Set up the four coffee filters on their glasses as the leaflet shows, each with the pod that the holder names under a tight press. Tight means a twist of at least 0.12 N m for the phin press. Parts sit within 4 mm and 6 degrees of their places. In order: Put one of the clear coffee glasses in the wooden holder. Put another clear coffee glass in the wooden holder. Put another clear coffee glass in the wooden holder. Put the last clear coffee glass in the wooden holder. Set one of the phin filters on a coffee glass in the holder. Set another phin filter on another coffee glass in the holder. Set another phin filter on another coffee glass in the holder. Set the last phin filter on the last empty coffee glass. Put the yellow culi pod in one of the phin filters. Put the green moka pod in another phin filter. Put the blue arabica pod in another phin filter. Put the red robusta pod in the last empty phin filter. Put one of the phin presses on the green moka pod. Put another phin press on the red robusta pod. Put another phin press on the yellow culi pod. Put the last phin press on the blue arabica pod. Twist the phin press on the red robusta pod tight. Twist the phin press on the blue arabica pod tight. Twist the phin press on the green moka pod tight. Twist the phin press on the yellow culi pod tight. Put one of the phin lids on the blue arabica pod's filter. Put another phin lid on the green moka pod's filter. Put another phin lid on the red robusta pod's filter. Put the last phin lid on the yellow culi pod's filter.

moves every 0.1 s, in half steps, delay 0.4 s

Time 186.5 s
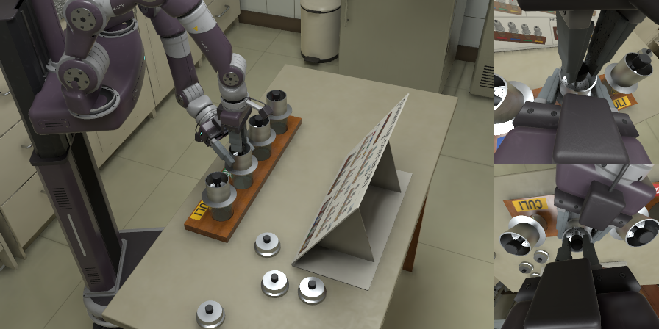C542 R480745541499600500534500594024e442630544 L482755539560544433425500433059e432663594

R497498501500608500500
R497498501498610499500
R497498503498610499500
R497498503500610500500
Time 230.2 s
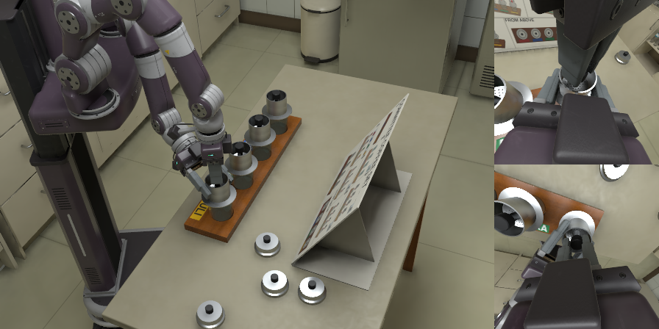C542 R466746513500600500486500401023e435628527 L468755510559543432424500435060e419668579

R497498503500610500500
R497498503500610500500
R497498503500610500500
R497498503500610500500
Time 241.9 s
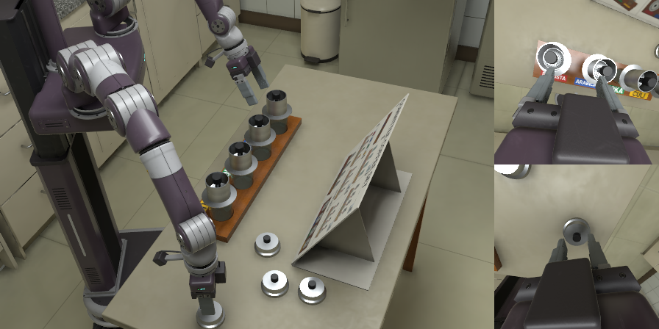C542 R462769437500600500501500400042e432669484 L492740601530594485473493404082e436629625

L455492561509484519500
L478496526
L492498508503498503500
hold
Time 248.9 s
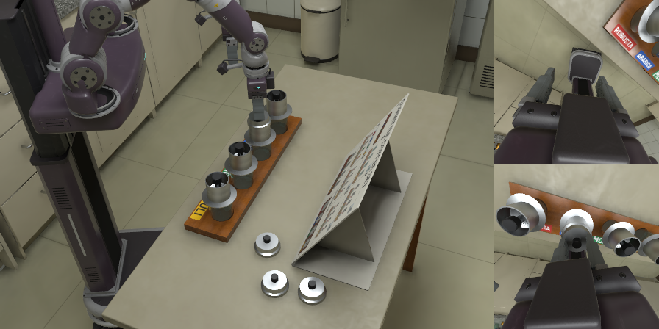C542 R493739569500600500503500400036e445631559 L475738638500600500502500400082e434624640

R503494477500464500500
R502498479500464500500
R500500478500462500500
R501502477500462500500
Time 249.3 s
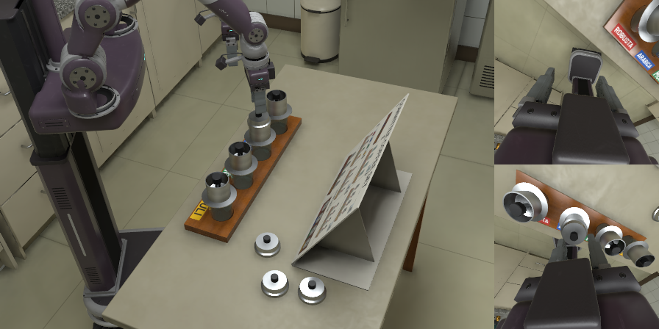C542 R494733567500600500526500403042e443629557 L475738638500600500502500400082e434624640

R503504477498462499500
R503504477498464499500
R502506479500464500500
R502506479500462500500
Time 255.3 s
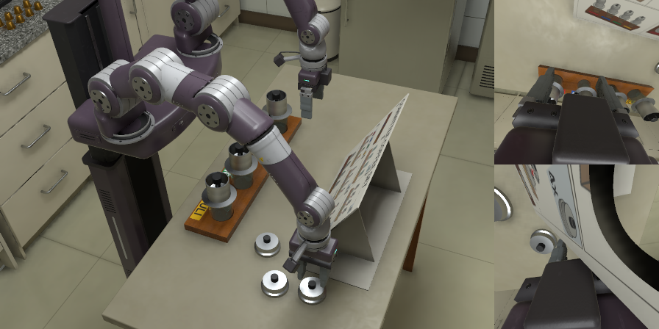C542 R521769450500600500591500458042e478666480 L530738569500600500460500408082e494624587

hold
hold
hold
R499498502500500500466
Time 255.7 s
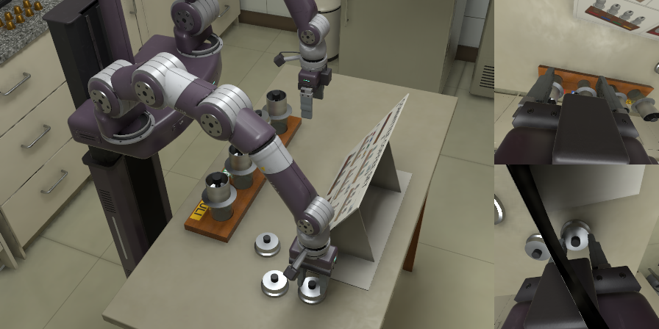C542 R520776450500600500591500458042e479671479 L530738569500600500460500408082e494623587

hold
hold
hold
R499494502
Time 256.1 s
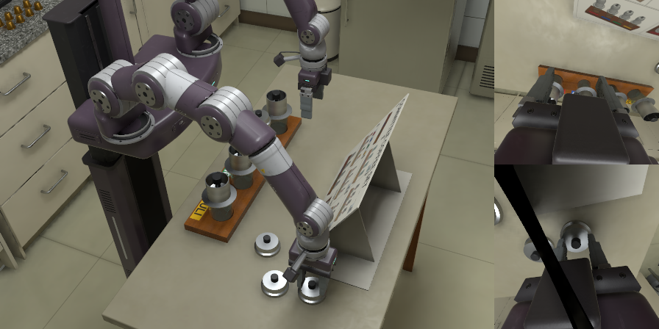C542 R520776450500600500591500458042e479671479 L530738569500600500460500408082e494623587

R499472502
R497446501
R497416501
R499396502
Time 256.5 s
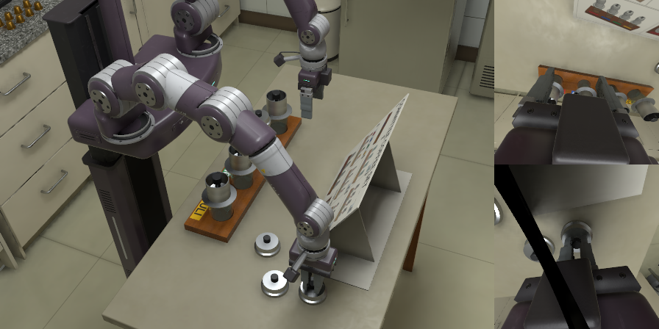C542 R521776450500600500591500458017e479671479 L530738569500600500460500408082e494624587

R499386502
R498386506
R492390518
R485400537
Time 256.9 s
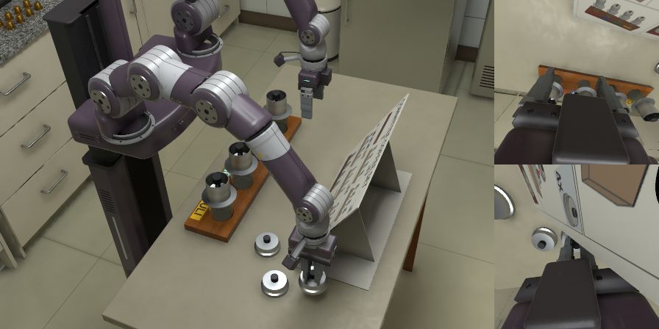C542 R521760450501600499591499458017e476658481 L530738569500600500460500408082e494623587

R472430566
R462460592
R456482605
R455494607502502501500
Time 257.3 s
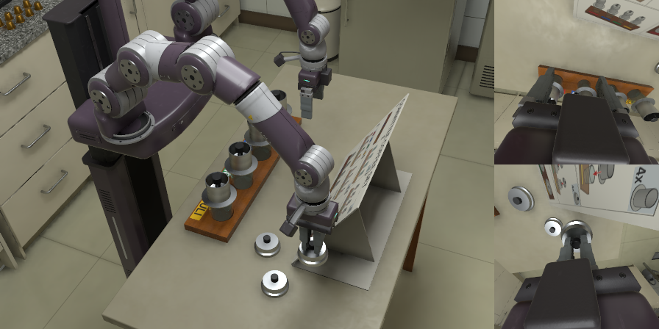C542 R519737454501600499591499458017e470642486 L530738568500600500460500408082e494624587

R458498602502512501500
R461498594502524501500
R464500587502532501500
R464500580502536501500
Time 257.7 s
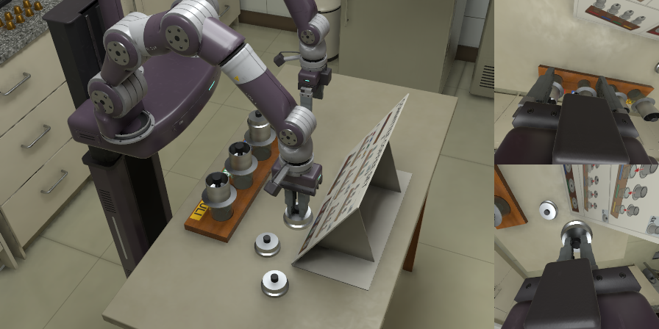C542 R511732475501600499591499458017e464629498 L530738569500600500460500408082e494624587

R466498577502538501500
R468498578502538501500
R468500578502540501500
R468500578502540501500
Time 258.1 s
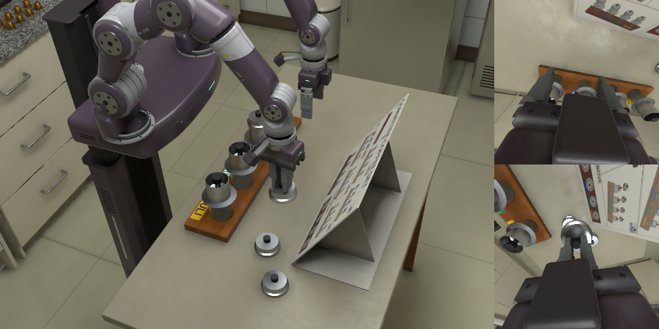C542 R504733493501600499579499439017e459624508 L530738569500600500460500408082e494624587

R468500578502538501500
R466500577502538501500
R467500575502540501500
R469498576502540501500
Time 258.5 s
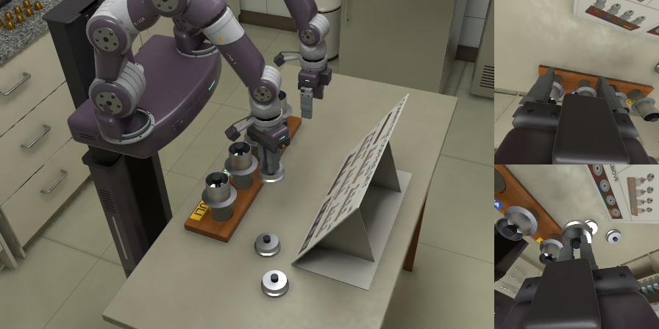C542 R498733510501600499558499419017e455620517 L530738569500600500460500408082e494624587

R468500578502540501500
R469500576502538501500
R472500568504528502500
R474498556504516502500
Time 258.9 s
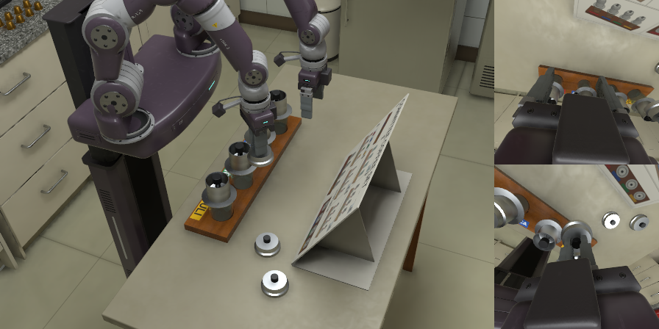C542 R492733526500600498533498406017e452619524 L530738569500600500460500408082e494624587

R484498534502508501500
hold
hold
hold
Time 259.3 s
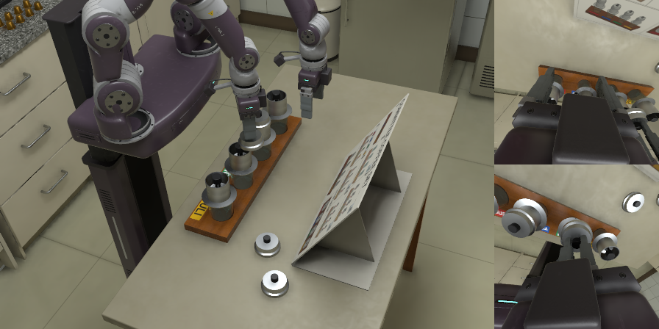C542 R486733540500600499513499401017e449618531 L530738569500600500460500408082e494624587

hold
hold
hold
hold
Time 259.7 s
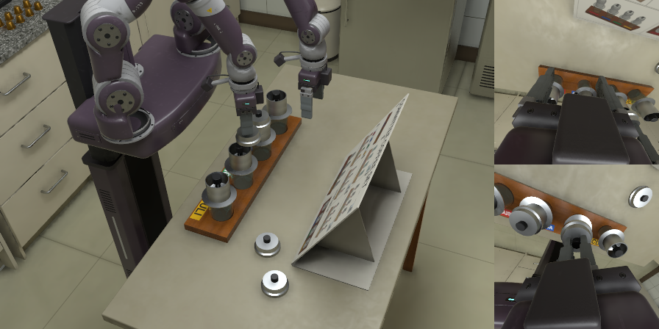C542 R486733542499600500512500401017e449618532 L530738569500600500460500408082e494624587

hold
R496500498
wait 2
R497498501
R496500500
R477508497
R461518495
R465526496
R477530497
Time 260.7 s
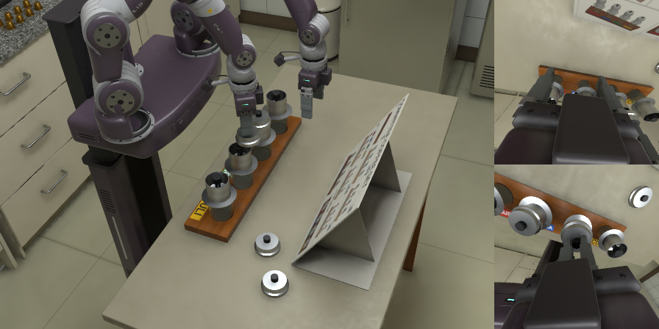C542 R485733542499600500512500401017e449618532 L530738569500600500460500408082e494624587

R489528500
R497522501
R498512499
R496506498501500498519
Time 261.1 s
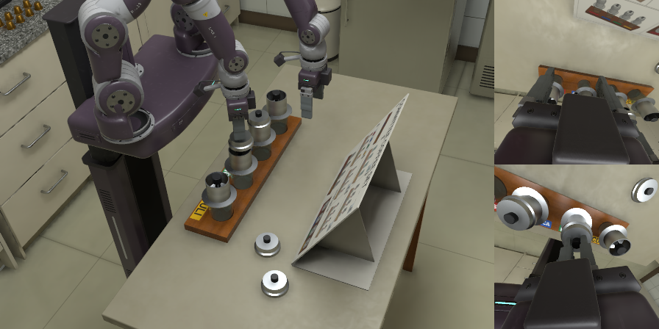C542 R479738541500600500512500401017e449620532 L530738569500600500460500408082e494624587

R498500499
hold
hold
hold
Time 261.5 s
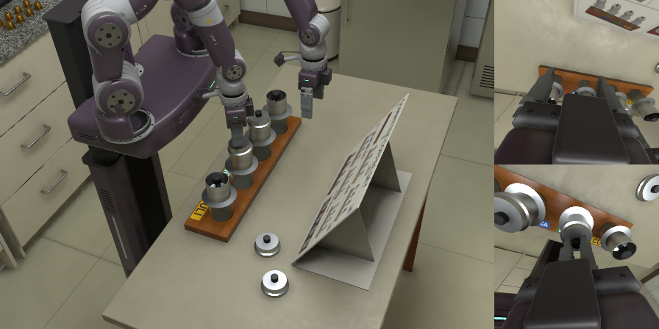C542 R479742541500600500512500401017e451621533 L530738569500600500460500408082e494624587

hold
R497494501
R497476501
R499456493500502500506 L497500497500500500460
R502452464499506502500 L489506480
R507464431499510502500 L481514457
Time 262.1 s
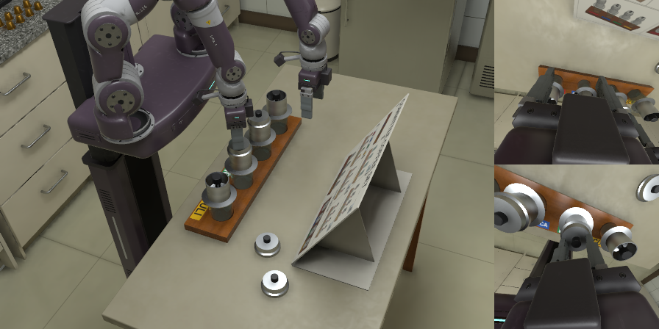C542 R479742541500600500512500401036e451621533 L530738569500600500460500408082e494624587

R510494409500514500500 L473524430
R510522398500518500500 L465532412
R511536396498518499500 L462534404
R510540398498518499500 L462534404
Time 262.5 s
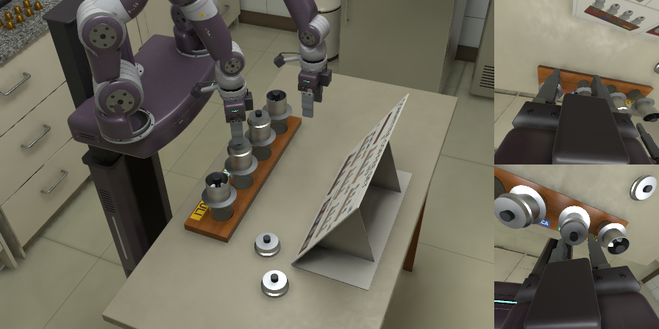C542 R480734536500600500509500400042e445616527 L529739566500600500460500408042e494625584

R500542400497518501500 L461534406
R493544402496518500500 L459534405
R484544402496518498500 L460534403
R475544403496518498500 L462534404
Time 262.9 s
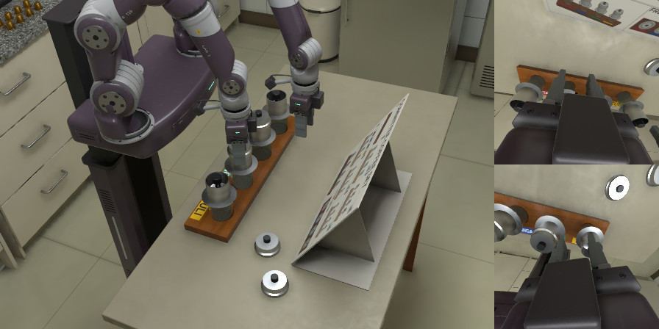C542 R482738515500600501496501400042e451620516 L522746547500600501460501408042e492632571

R466544404496518498500 L462534404
R460544410497518501500 L462534404
R452542413497518501500 L460534403
R449542414496518500500 L462534404
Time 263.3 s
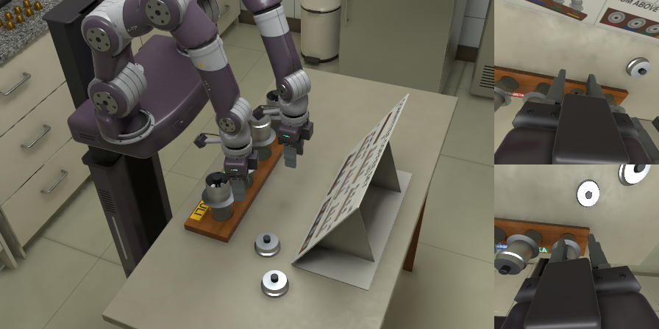C542 R480748494500600501483501401042e456627502 L513754527500600501460501408042e489641557

R447542415497518501500 L462534404
R448540418498516499500 L462534408
R457532432498512499500 L469528424
R467524454497506501500 L477520445
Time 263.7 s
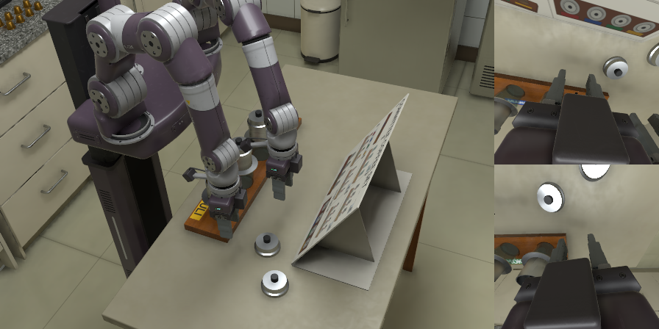C542 R472757474500600501470501405042e454635487 L505762506500600501460501408042e484653545

R481512477 L487508473
L496500494
R497498503
hold
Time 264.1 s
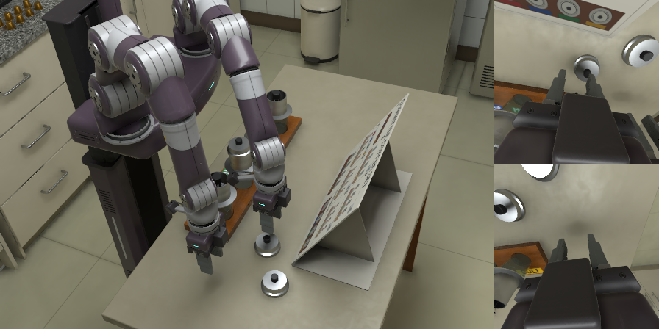C542 R462765458501600501460502408042e448642475 L498769488500600501460501408042e479667537

hold
hold
hold
L499498502
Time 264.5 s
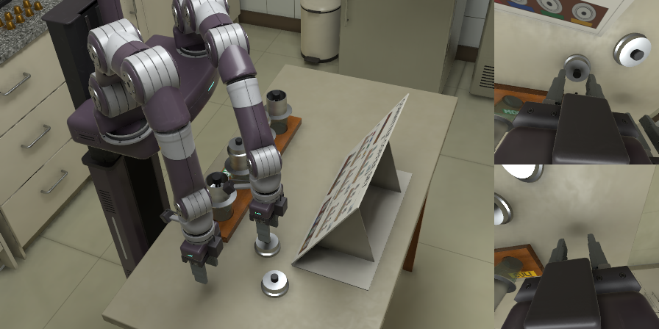C542 R460766456500600500460500408042e448643474 L497769486500600500460500408042e479667537

R502498505 L501498503
hold
hold
L499498502
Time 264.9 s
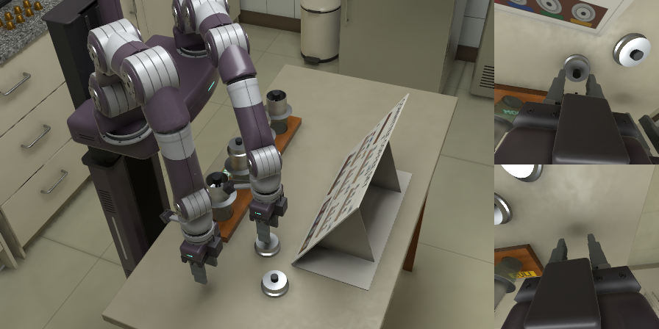C542 R460766456500600500460500408042e448643474 L497769486500600500460500408042e479668537

hold
L499500502
L495512502
L490526502
L492532503
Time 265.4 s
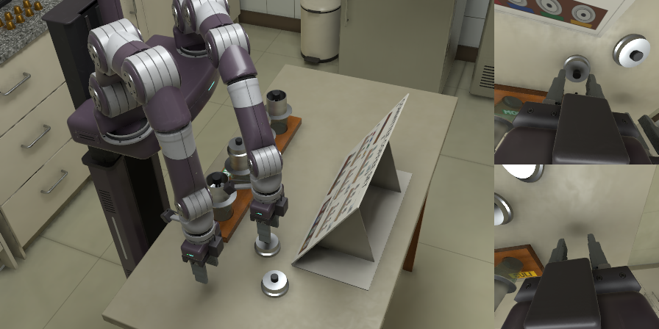C542 R461766456500600500460500408042e448643474 L497769486500600500460500408042e479668537

L497528503
L499514502
L499502502
hold
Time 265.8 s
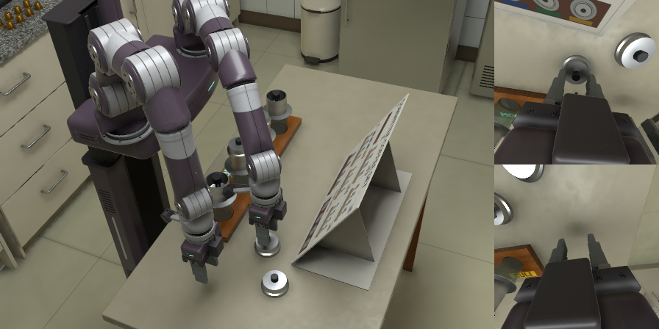C542 R461766456500600500460500408042e448643474 L496774486500600500460500408042e478672536

L498498504500500500466
hold
hold
hold
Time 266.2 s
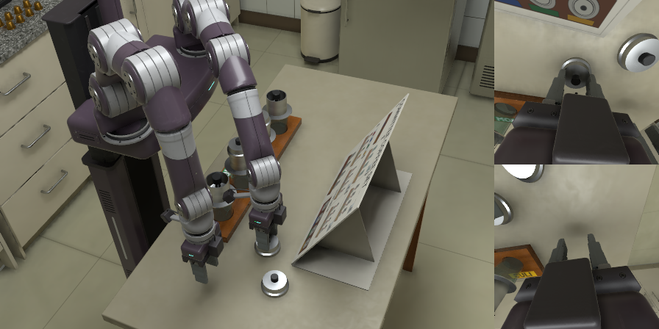C542 R461766456500600500460500408042e448643474 L496776485500600500460500408042e478673536

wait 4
R501498503 L498494504
R516498502 L501478507
R537500505 L504458517
R561502504 L517446544
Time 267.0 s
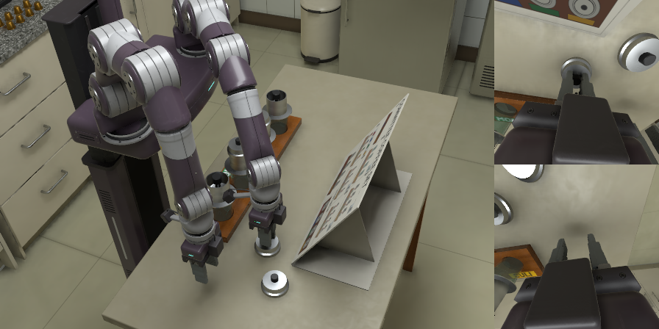C542 R461766456500600500460500408042e448643474 L496777486500600500460500408017e478673536

R580502505 L527444570
R589502505 L533448587
R593504506 L536454595
R591504505 L538460596
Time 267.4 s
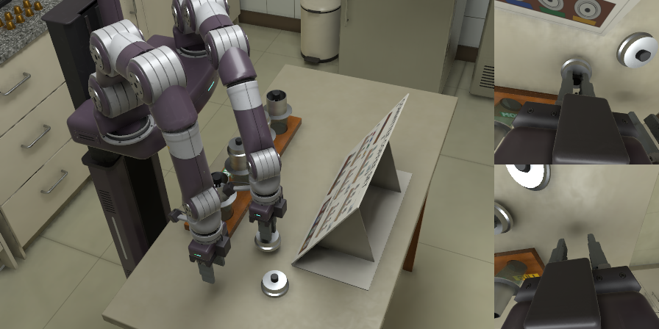C542 R468767456500600500460500408042e453644475 L498769489500600499460499408017e479664538

R585504503 L536464595
R570502503 L533466598
R550500504498500499500 L530466599
R526498504 L527464602
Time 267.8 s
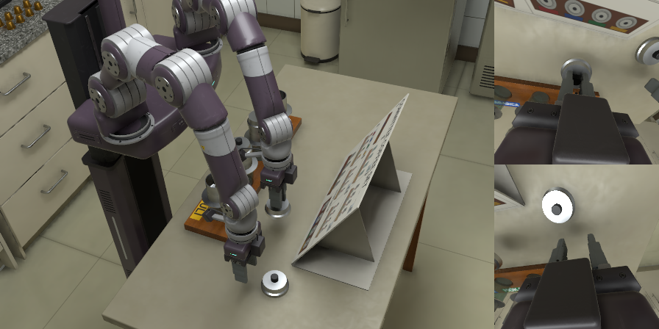C542 R488768457499600500460500408042e464649479 L506760508500600499460499408017e485649549

L522464602
L515464604
L509464603
L505464604
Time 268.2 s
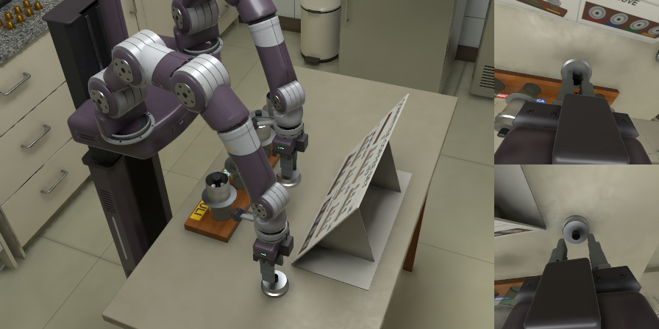C542 R499769457499600500460499408042e469653481 L513752528500600499460499408017e489637561

L498464603
L494466604
L487466603
L486466602
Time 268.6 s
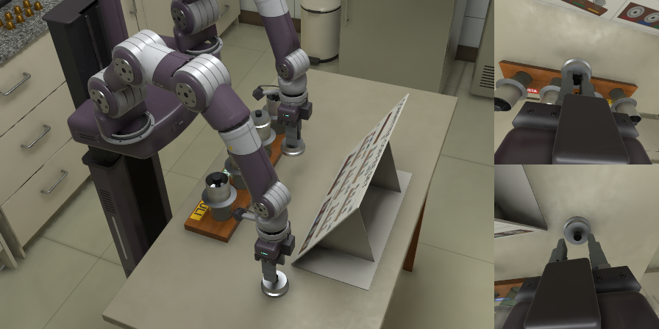C542 R499769457500600500460500408042e469653481 L516745550500600499460499408017e489627575

L485468604
L485472604
L485476600
L487488579
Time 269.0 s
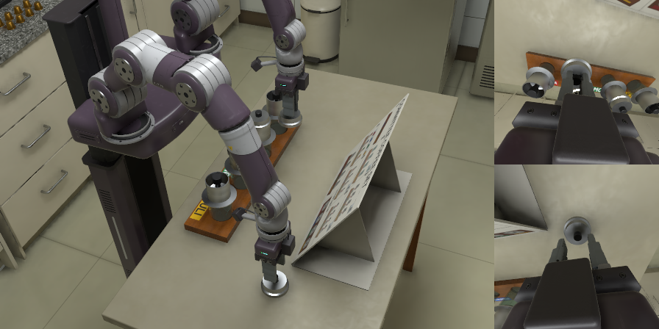C542 R499769457500600500460500408042e469653481 L515737571500600499460499408017e485619590

L490500556
L493504532502500501500
hold
R498498499
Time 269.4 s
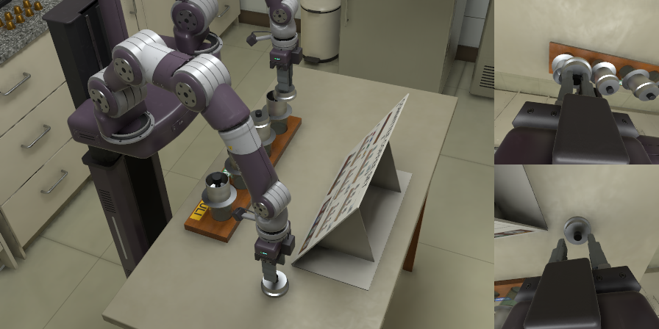C542 R499769457500600500460499408042e469653481 L512733591500600499460499408017e479614601

hold
hold
hold
hold
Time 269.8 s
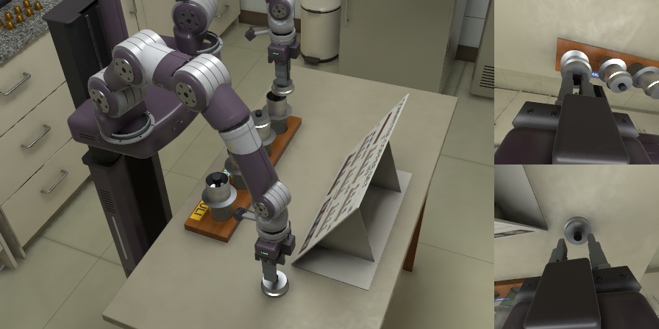C542 R499769457500600500460499408042e469653481 L512734595500600500460500408017e480614603

hold
R498500499
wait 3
R498514499 L483510510
R497528497 L469520517
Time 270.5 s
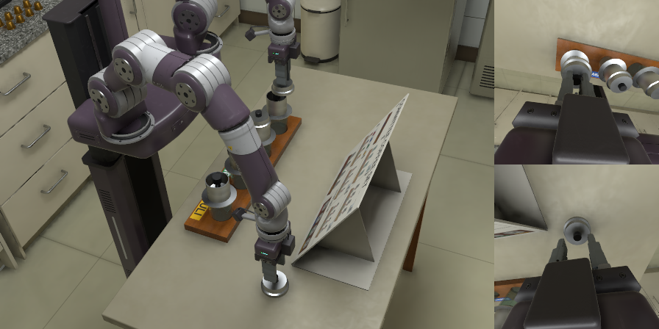C542 R499769457500600499460499408042e469653480 L512734595500600500460500408017e480614603

R496532498 L472526514
R498526499 L484530508
R499516502 L494528504
L497520501
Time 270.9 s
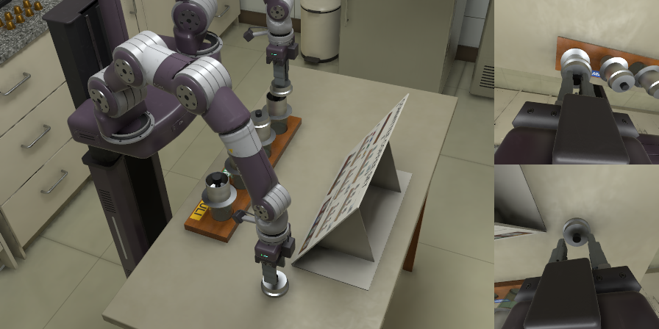C542 R499772456500600500460499408042e470656480 L509736597500600500460500408017e480615603

L497510501
hold
hold
R497498501500500500466
